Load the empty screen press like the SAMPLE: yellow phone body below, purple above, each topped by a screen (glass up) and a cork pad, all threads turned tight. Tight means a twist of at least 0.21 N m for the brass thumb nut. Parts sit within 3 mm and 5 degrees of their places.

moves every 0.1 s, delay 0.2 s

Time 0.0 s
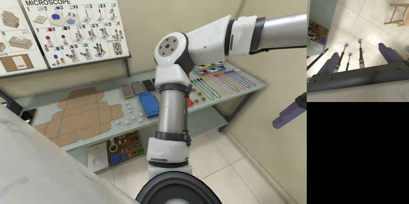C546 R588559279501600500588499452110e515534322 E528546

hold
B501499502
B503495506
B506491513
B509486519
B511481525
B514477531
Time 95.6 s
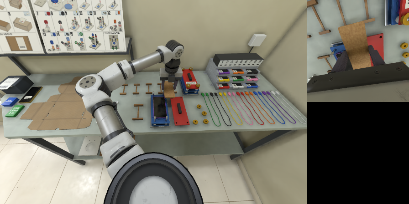C550 R521615368501600502600499502057e446570318 E500550

R482507463
R485523471499500499500
R490526480
R494519487
R497510494
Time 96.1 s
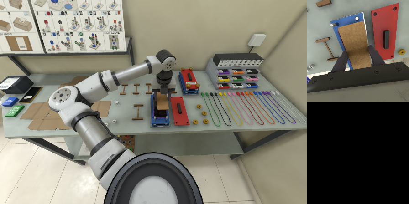C550 R512620351501600501600499502057e433574307 E500550

R499503498
hold
hold
R497506500
R494511500500500501500
R495512500
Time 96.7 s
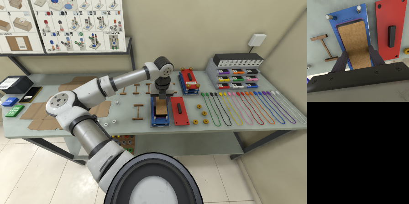C550 R511623349501600501600499502057e431575305 E500550

R499509500
hold
R500501500
hold
hold
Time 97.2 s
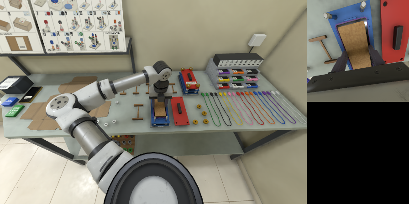C550 R509628349500600501600500503057e431577305 E500550

R500501500500500500510
R500500500500500500508
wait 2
R500495500
R499485500
R490481497500500500467
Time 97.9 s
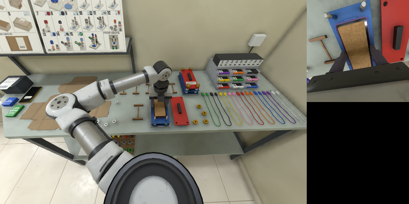C550 R509627349500600501600500502065e431576305 E500550

R475485493
R463494489e477504468
R456502487
R454508486
R454509486
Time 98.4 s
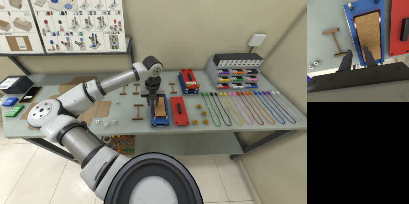C550 R495621345500600501600500503032e422576292 E500550

R454509486
R453509486
R454509486
R454509486499500500500
R455509487
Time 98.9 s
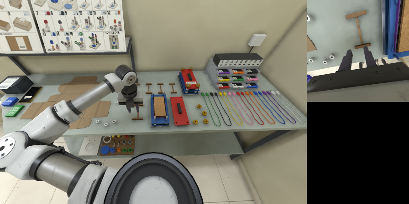C550 R469626337500600501600500502032e412580268 E500550

R457509488e496507465
R464507489e498507471
R473505492e499506478
R483503496
R493502498
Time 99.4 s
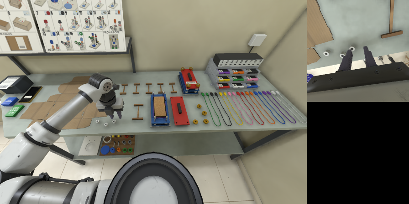C550 R448631331501600500600499502032e410584250 E500550

hold
hold
hold
R499510500
R498519500
R498521500
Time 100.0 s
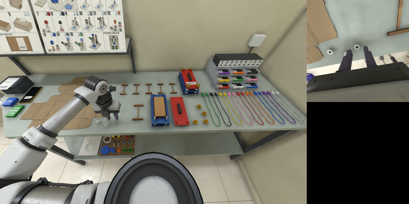C550 R446632331500600500600500502032e410585249 E500550

R499517500
R500509500
hold
hold
R500500500500500500477
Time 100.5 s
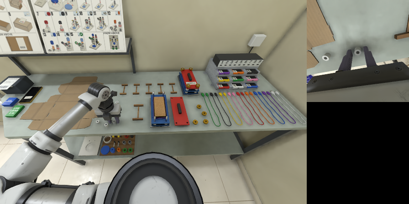C550 R446640331500600500600500503032e410588248 E500550

hold
hold
hold
hold
hold
hold
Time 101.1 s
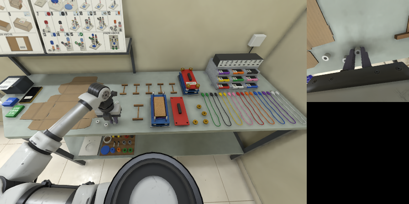C550 R446640331500600500600500502017e410588248 E500550

hold
R505492504
R512484509
R523482517
R533483524
R538484528
R539483530
